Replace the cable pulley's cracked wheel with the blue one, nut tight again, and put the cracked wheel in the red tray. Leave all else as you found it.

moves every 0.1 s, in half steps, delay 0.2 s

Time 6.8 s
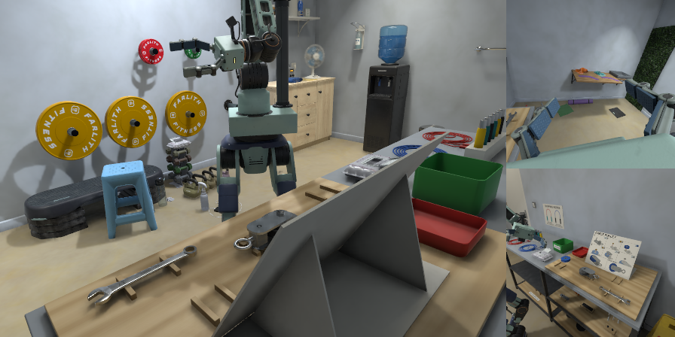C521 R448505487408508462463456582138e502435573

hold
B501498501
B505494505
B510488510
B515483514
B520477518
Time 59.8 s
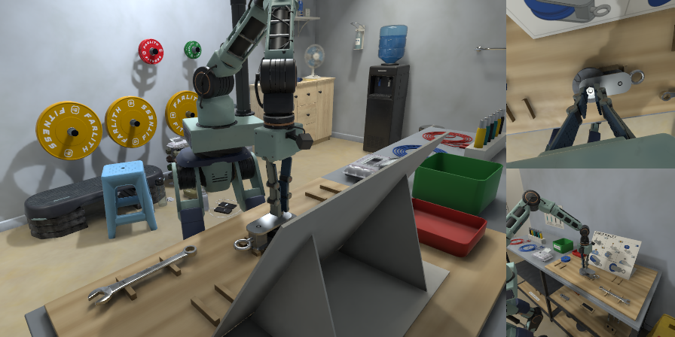C521 R512583417500600500440500420016e516467492

R500500500501394498500
R500500500501394498500
R500500500500394500500
R500500500500394500500
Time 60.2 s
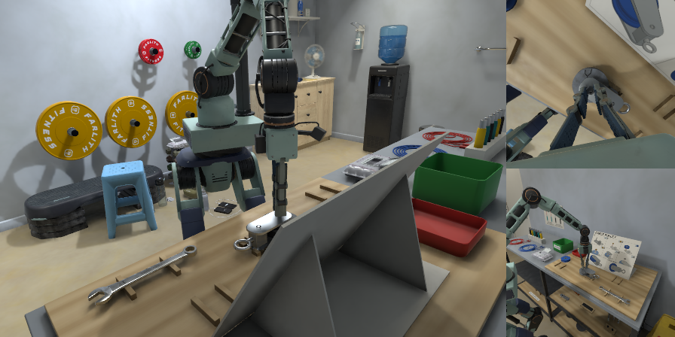C521 R512583417500600500518500402016e508463490

R500500500501394498500
R500500500501392498500
R500500500500392500500
R500500500500394500500
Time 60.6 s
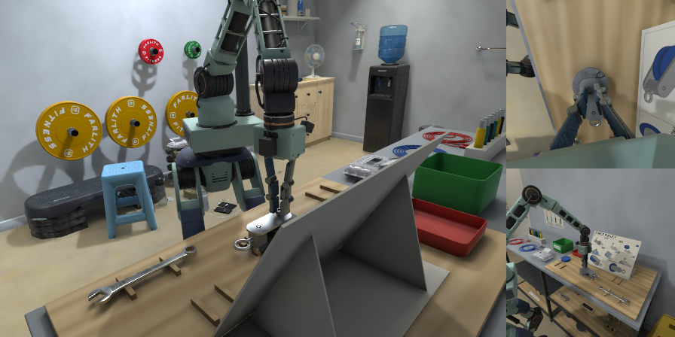C521 R512583417500600500584500445016e501461487

R500500500500394500500
R500500500500394500500e477498491
R500500500502394501500
R500500500502392501500
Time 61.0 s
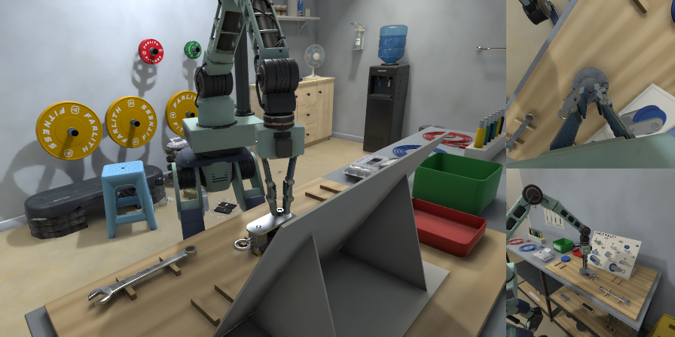C521 R512583417500600500597500524016e494459485

R499500502500392500500
R499500502500392500500
R500500500500394500500
R500500500500394500500
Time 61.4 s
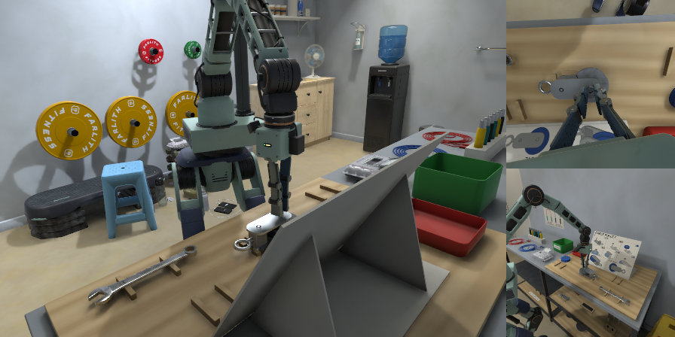C521 R512583417500600500548500588016e488459483

R500500500500392500500
R498500499500392500500
R498500499500394500500
R500500500500394500500
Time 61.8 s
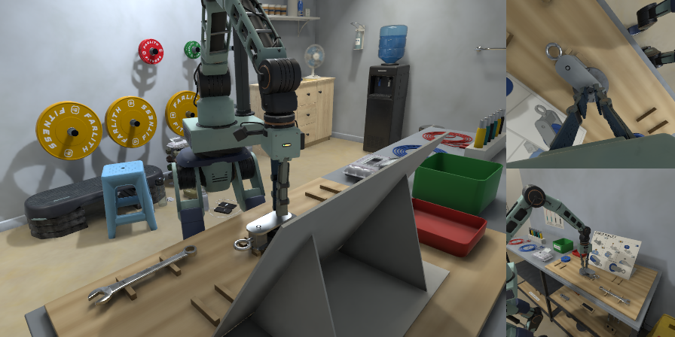C521 R512583417500600500468500595016e481459480

R501502498500394500500
R501502498500392500500
R501502498500394500500
R501502498500398500500
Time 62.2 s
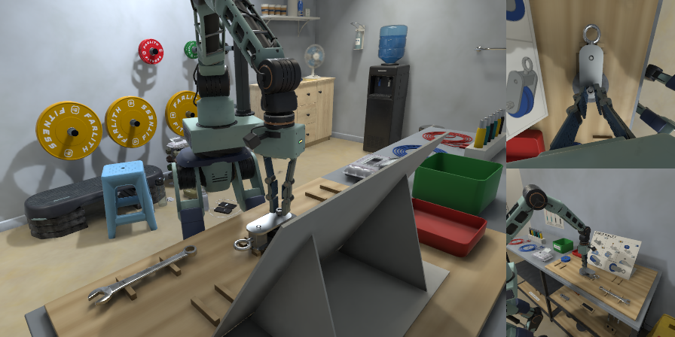C521 R512583418500600500409500541016e474461477

R501502498500424500500
R501500498500456500500
R501494498500480500500
R500488500
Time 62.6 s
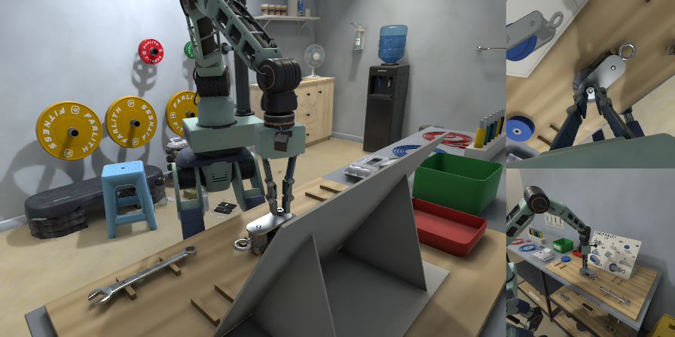C521 R512583417500600500404500472016e468463475

R500484500
R500486500
R500490500
hold
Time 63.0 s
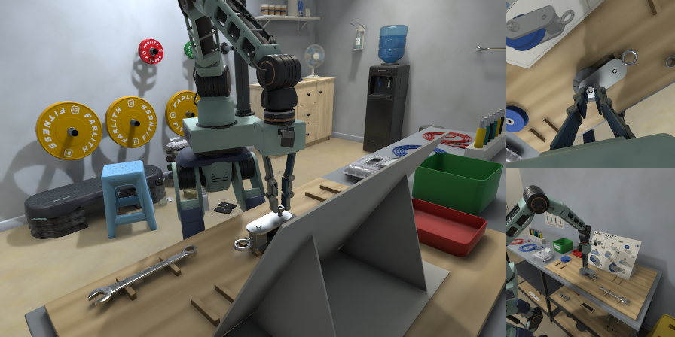C521 R512580417500600500407500463016e467462475

hold
hold
R504502508500504500500
R509502519500510500500
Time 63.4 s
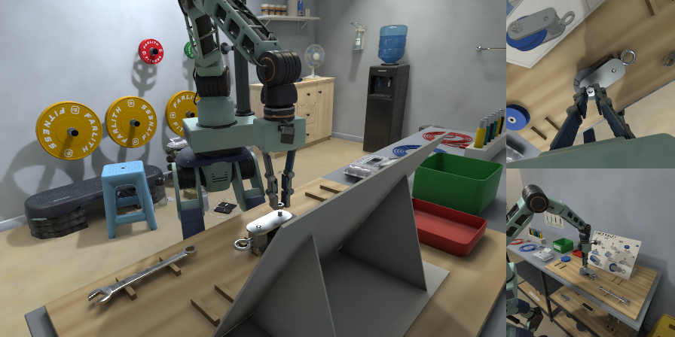C521 R512579417500600500407500463016e467462476

R515502533500518500500
R522506548500524500500
R528510557500530500500
R529512563500532500500
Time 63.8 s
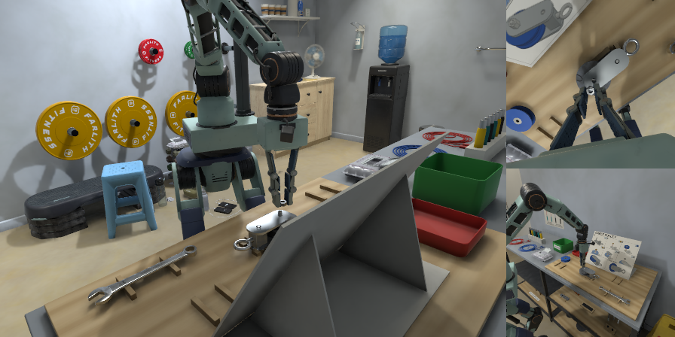C521 R515580423500600500404500473016e468460478

R529516565500534500500
R529522565501534498500
R532528562503532500500
R527534554502530501500
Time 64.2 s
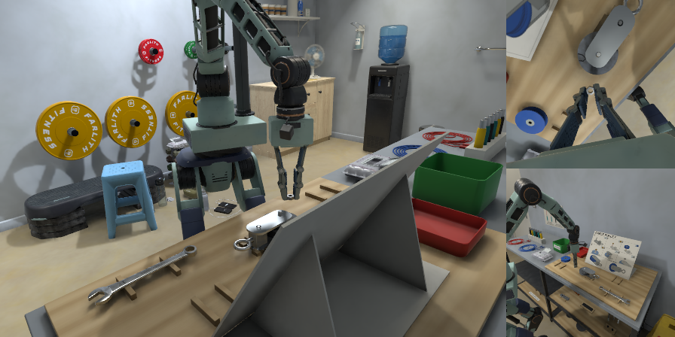C521 R521583437500600499400500498016e474455484

R520538541500522500500
R513540529500514500500
R506534516501508498500
R504526505
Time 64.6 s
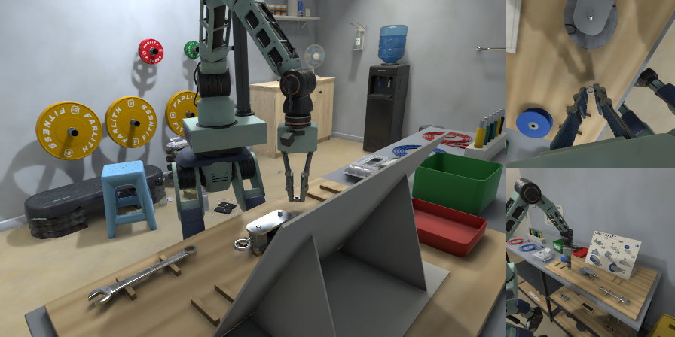C521 R526591448500600500402500518016e481455486

R500516500
R500508500500500500516
R500502500
hold
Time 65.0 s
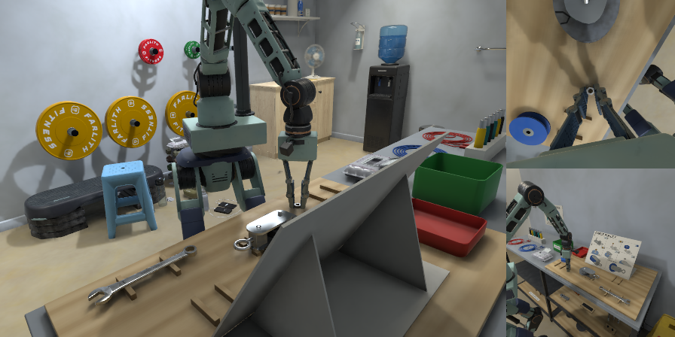C521 R527596449500600500402500520016e483457483

hold
hold
hold
R498492499
R497482498499502502503
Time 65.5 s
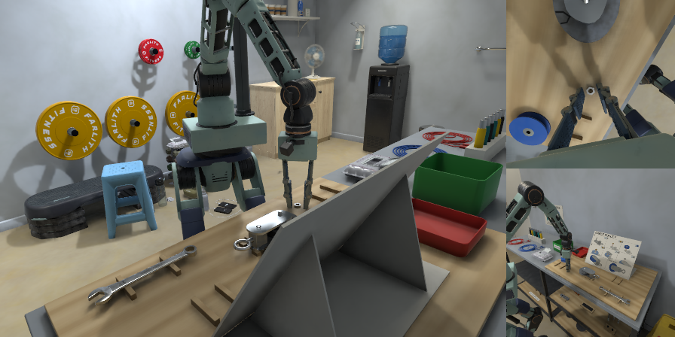C521 R527596449500600500402500520032e483457483

R494468488500506500500
R486458475500512500508
R474456454500522500500
R467460439500530500509
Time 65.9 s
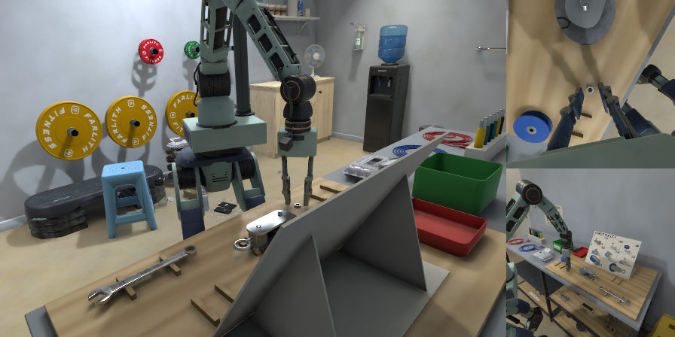C521 R526592448500600500402500522035e482455485

R460468429500534500500e487502493
R458476425500534500510
R456482424500536500500
R456486424500536500508
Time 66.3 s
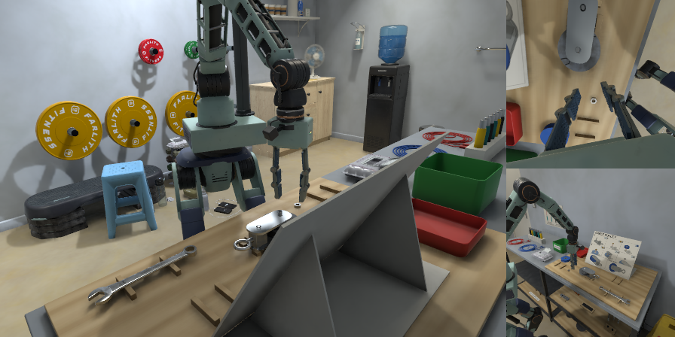C521 R519583435500600500409500542050e478454486

R460490429500534500500
R466496438500530500503
R472500453499522502500
R484500471497514500500
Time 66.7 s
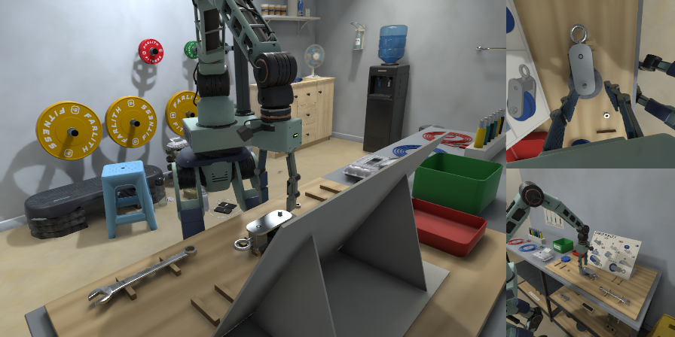C521 R510580419500600501424500565063e475458480

R493500485
hold
R500500500
hold
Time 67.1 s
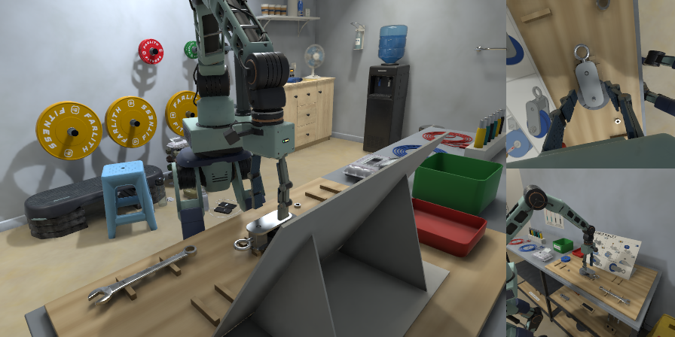C521 R506580412500600500432500573066e474461477

hold
R500506500
R500512500
R500518500
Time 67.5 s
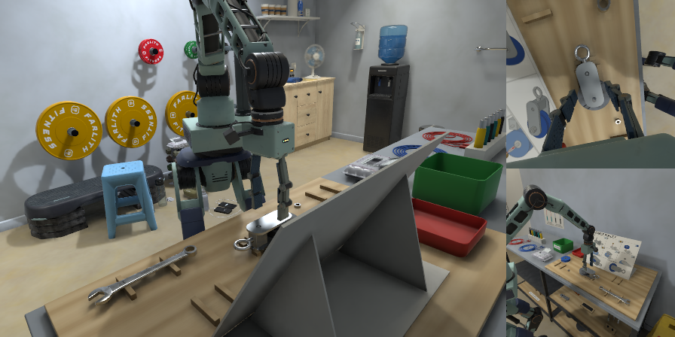C521 R506580411500600500432500573066e474461477

R500520500
R500518500
R500514500
R500510500
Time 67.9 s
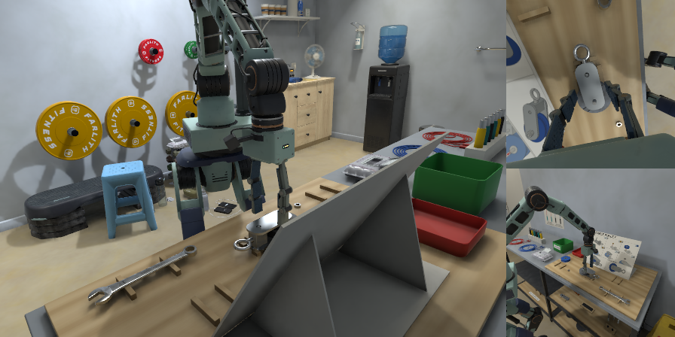C521 R506583411500600500432500573066e475462476

R500506500
hold
R500500500500500500460
R500500500500500500460
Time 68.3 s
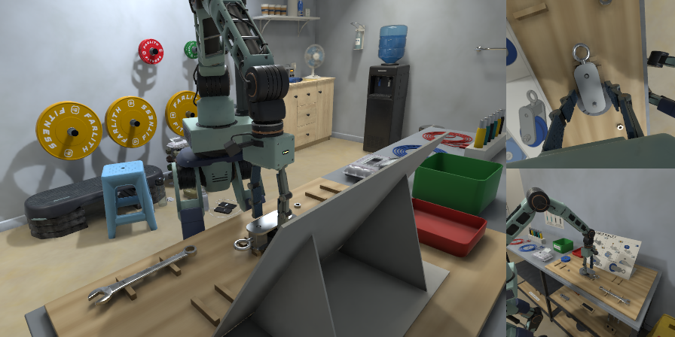C521 R506585411500600500432500573066e475463475

R500500500500500500460
R500500500500500500460
R500500500500500500460
R500500500500500500490
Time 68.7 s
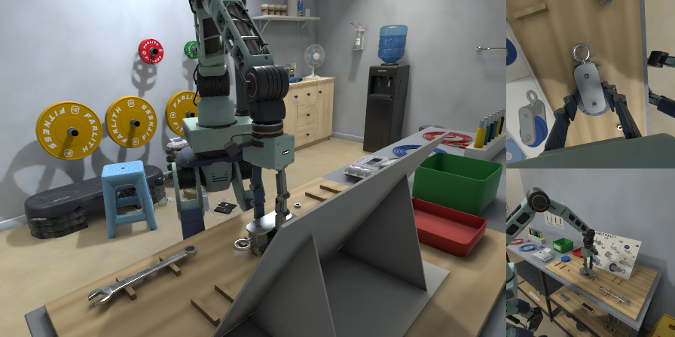C521 R506586411500600500432500573049e475463475

R500500500500500500490
R500500500500500500490
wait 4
R500494500
R500486500
R499472502
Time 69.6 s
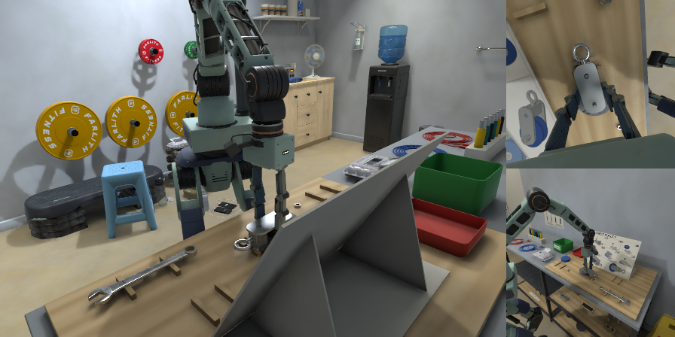C521 R506586411500600500432500573049e475463475

R496464502
R489468512
R477480525
R462500539
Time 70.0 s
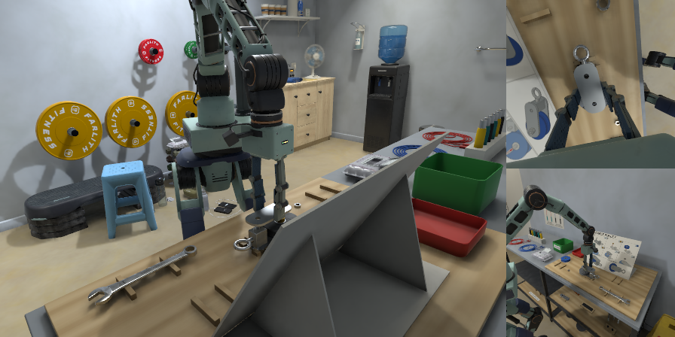C521 R506580412500600500432501573049e474461477

R452522549
R450542553
R454550550502500501500
R465552539
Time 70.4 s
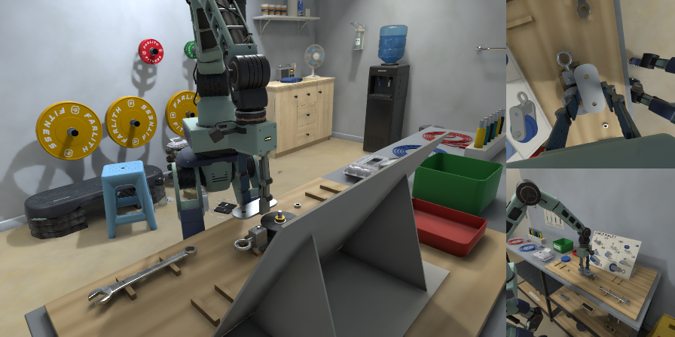C521 R497582421501600499432501573049e470455483

R478546524
R489536512
R496526505
R500514500
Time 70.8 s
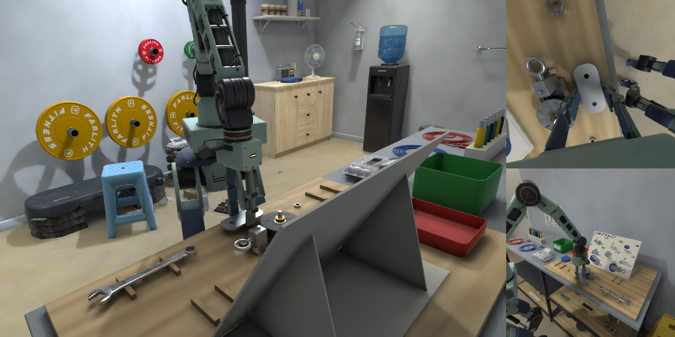C521 R490593428500600500432500573049e468456482

R501506498500500500517
R500502500
hold
hold
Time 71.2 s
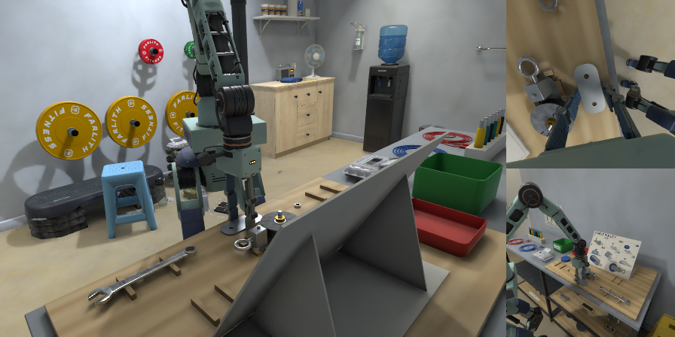C521 R490596428500600500432500573051e468458480

hold
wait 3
R500492500
R500482500
R500468500
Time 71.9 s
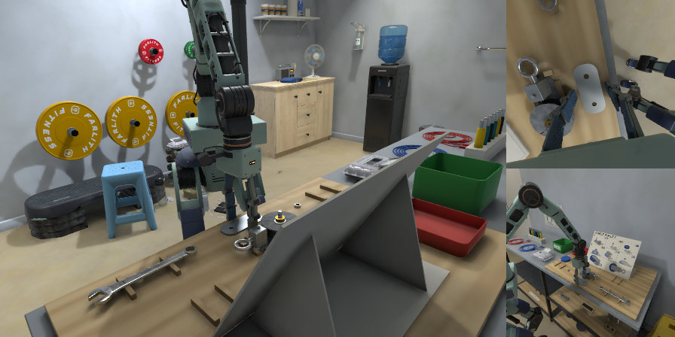C521 R490596428500600500432500573066e468458480

R501458498498498499496
R511452495494490501500
R521452491492480501489
R536460484486466502500
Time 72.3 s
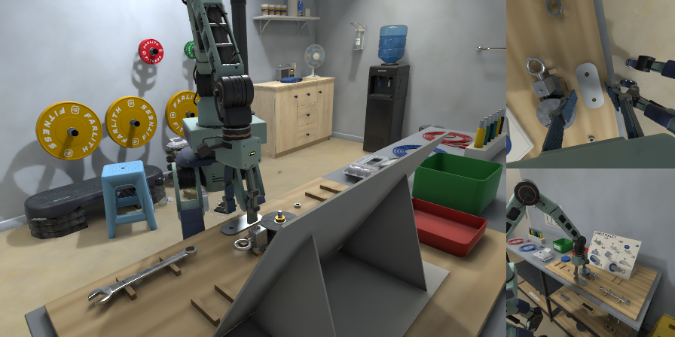C521 R490589428500600500431501573066e467455483

R546470477481452506490
R557478472476444510500
R561486470475442511491
R559492473475444514500
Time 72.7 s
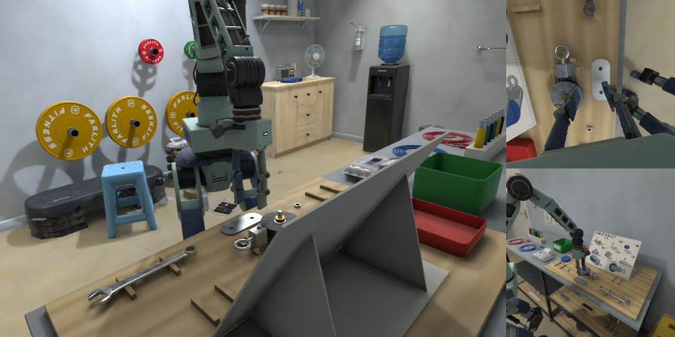C521 R497580425500599489415506553049e469450490

R548496478478454514497
R534498483486468509500
R523500489491480506500
R509502494495490504500
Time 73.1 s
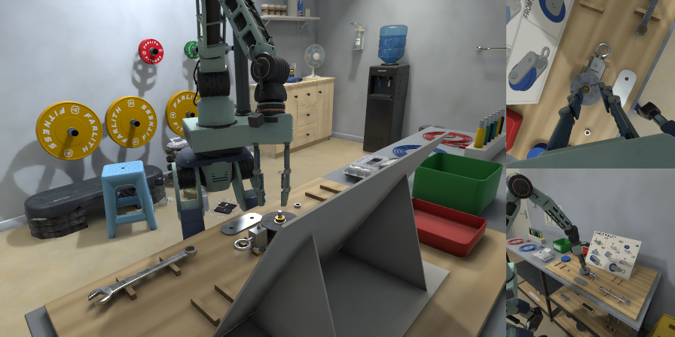C521 R510578419498595470401503513038e477449492

hold
hold
hold
hold
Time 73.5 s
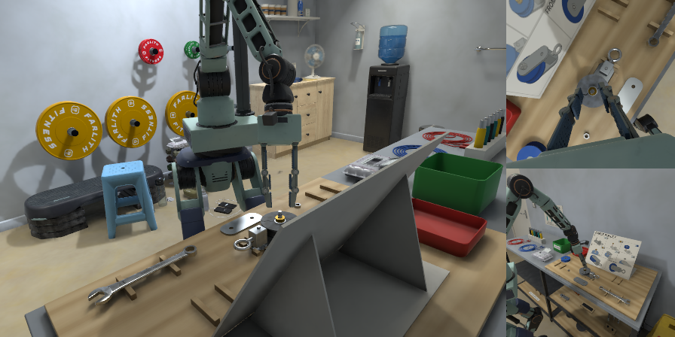C521 R513579418498594466400500503038e479450492

R500506500
R500516500
R500526500
R500530500
R500526500
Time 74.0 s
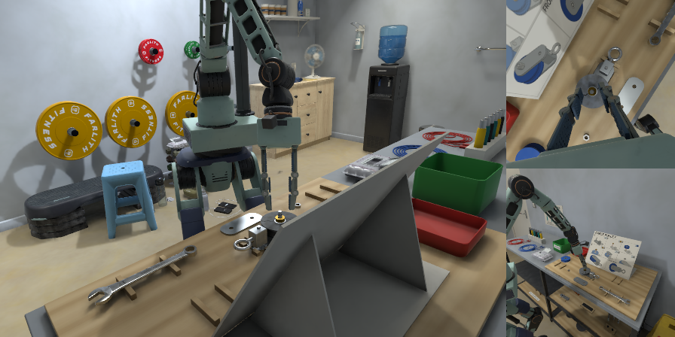C521 R512581418499594466400500504038e480450491

R498518499
R500512500
hold
R500504500
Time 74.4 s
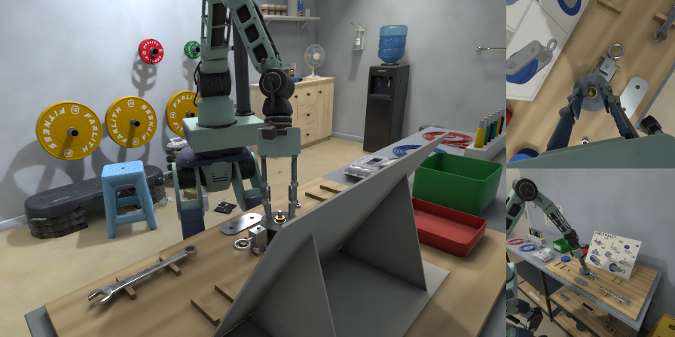C521 R512586418499594466400500504038e482452489

hold
R500500500500500500462
hold
hold
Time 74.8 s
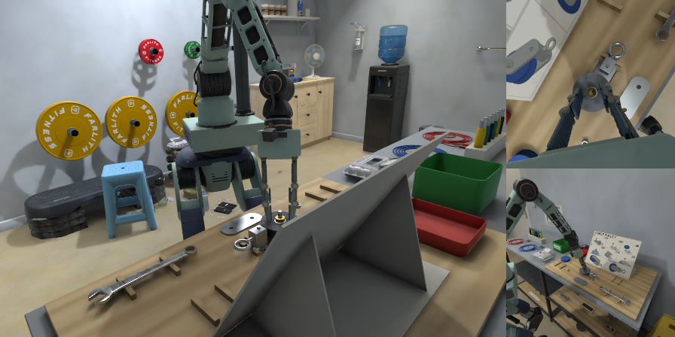C521 R512587418499594466400500504038e483453488

hold
hold
hold
hold
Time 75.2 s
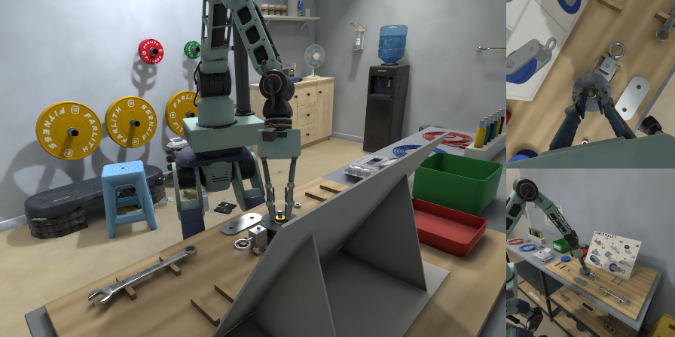C521 R512587418499594466400500504021e483453488

hold
R500494500
R499484502
R499472502
R500462500
R500454500
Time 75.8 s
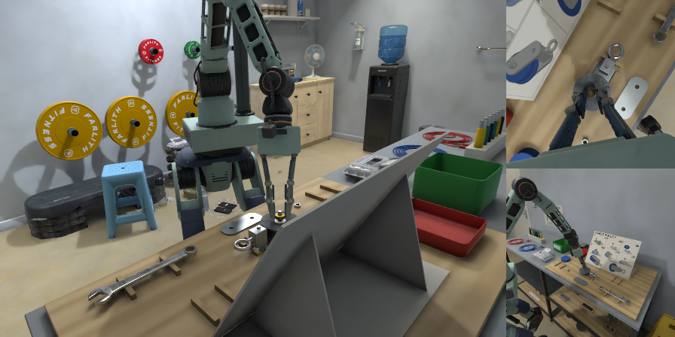C521 R512584418499594466400500504021e482452489

R502454504
R504466515500504500500
R505486531500510500500
R509514549500514500500
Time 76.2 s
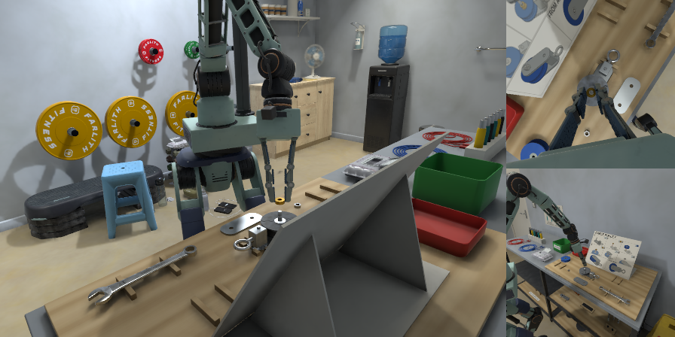C521 R512575419499594466400500504021e478448494

R510538561500518500500
R512554565500518500500
R513562561502516501500e558512505
R509562546502514501500
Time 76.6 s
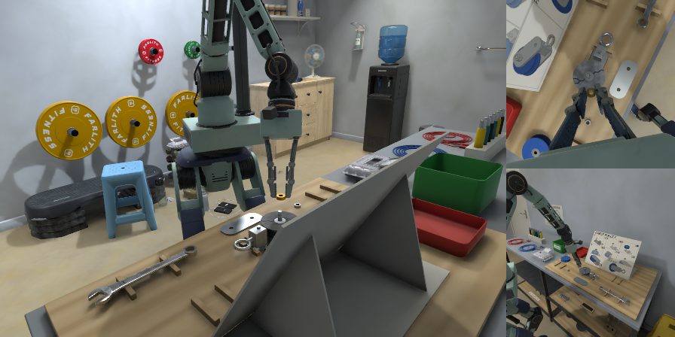C521 R514579430495594466401500516021e482446499

R506554529500510500500
R501542516
R501528506
R500514503
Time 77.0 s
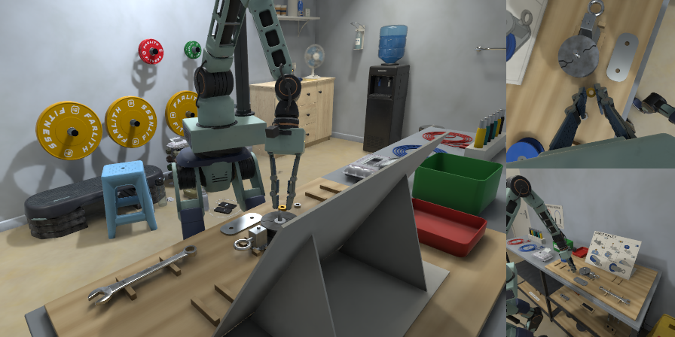C521 R516592439492594467403500524021e494450499

R500506500500500500517
hold
hold
R500500500
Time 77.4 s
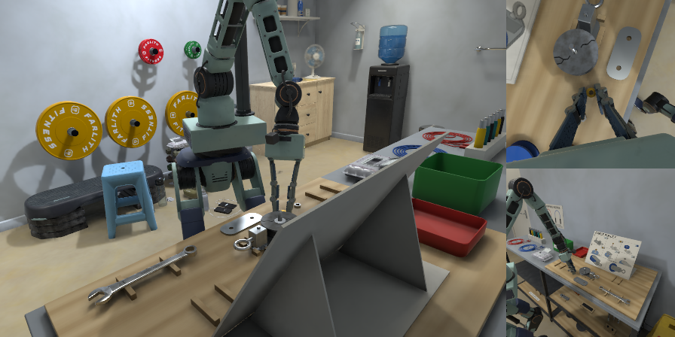C521 R516595439491594467403500525023e498452497

hold
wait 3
R500492497500498500503
R497482490500498500518
R495470476500494500500
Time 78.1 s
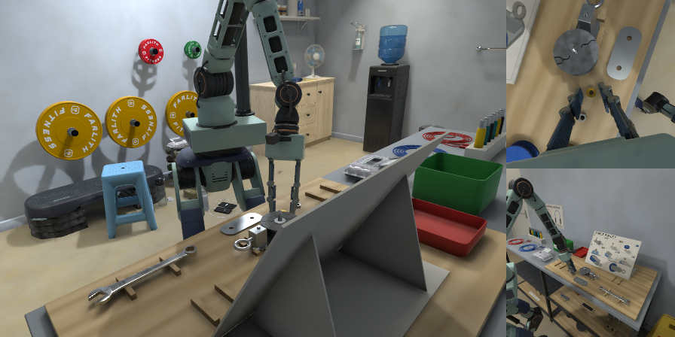C521 R516595439492594467403500525038e498452497

R494462461500488500536
R490460446500486500500
R488462437501484498534
R488468437501482498500
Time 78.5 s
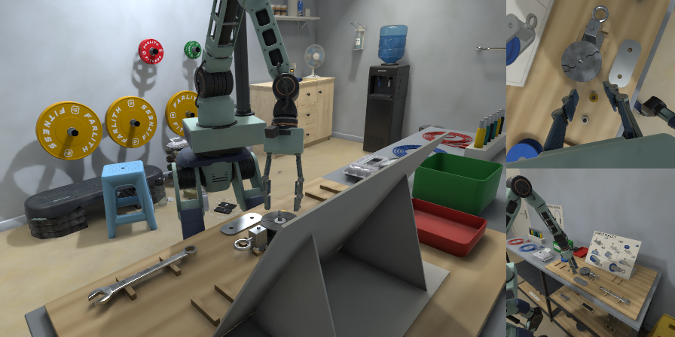C521 R515589434493594467402500519065e491450497

R489476443500484500516
R493484458499488502500
R496490475498492499500
R498496489498496499500
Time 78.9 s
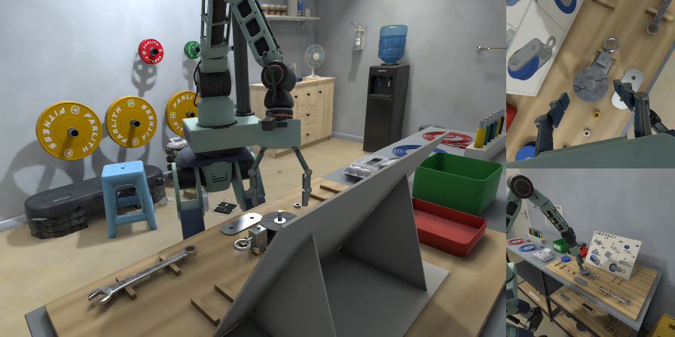C521 R513582421498594467400500507105e481450492

hold
hold
hold
R500510500
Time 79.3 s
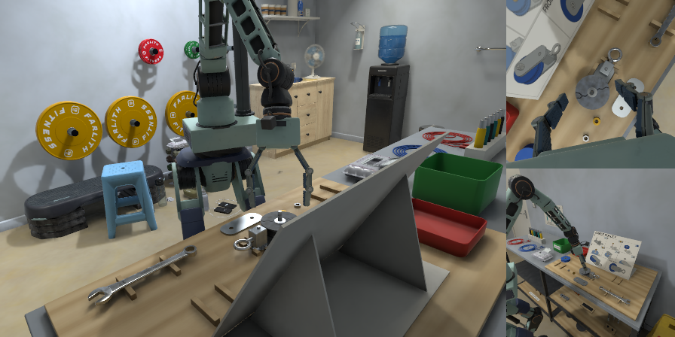C521 R512580417499594466400500503106e479451491

R502524501
R502538501
R502546501
R500540500
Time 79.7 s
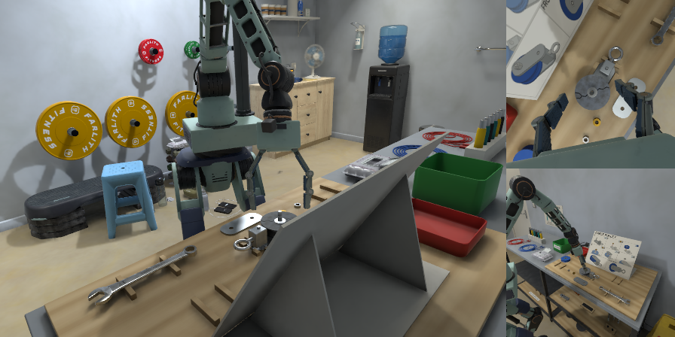C521 R512583417499594466400500503106e480452490

R499530502
R499518502
R500510500
hold
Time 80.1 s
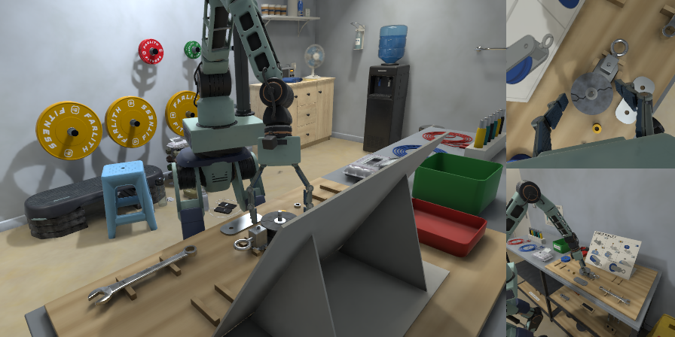C521 R512591417499594466400500503106e484455486

hold
R500498500500500500460
R500500500500500500460
R500500500500500500460
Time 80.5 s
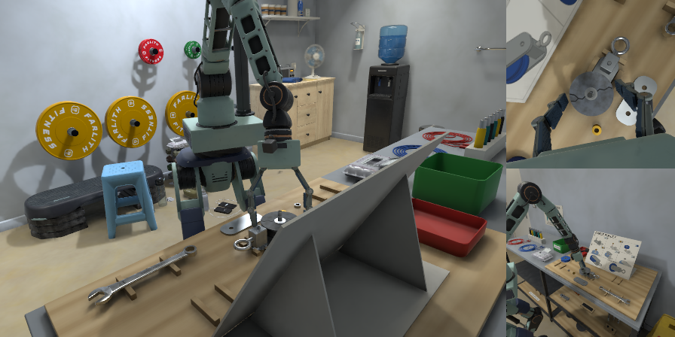C521 R512593417499594466400500503106e485456485

R500500500500500500460
R500500500500500500490
R500500500500500500490
R500500500500500500490
